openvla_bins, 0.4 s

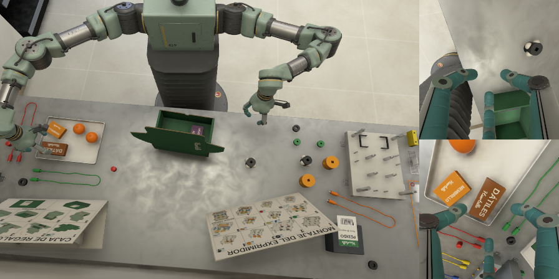R -699 23 1066, -2 30 96, -11 95 -30, 81, tips 0 -49 147, 42 24 147, -42 24 147. L 196 -98 1073, -3 43 90, 27 87 -40, 44, tips 0 30 147, 26 -15 147, -26 -15 147. Base. Camera 1149, 2 -30 -95

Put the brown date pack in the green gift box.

127 134 146 128 128 128 146 128 129 128 128 128 128 128 128 128 128 128 128 128 128 128 79 128 128 128 128 128 128 128 128 128 128 128 128
